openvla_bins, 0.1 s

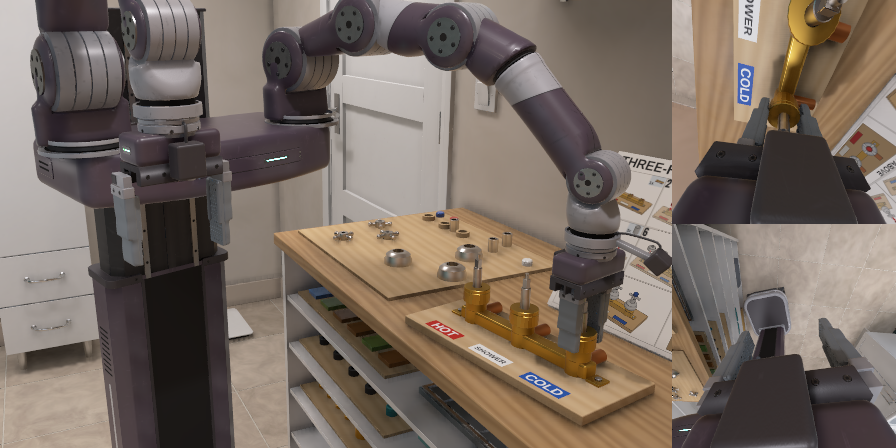R -173 20 744, 1 96 29, -77 19 -61, 94. L 336 154 933, 0 96 29, 82 -17 55, 42. Base. Camera 491, -1 -96 -29

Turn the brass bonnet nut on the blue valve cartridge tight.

128 128 128 128 128 128 255 128 129 129 128 128 128 4 128 128 128
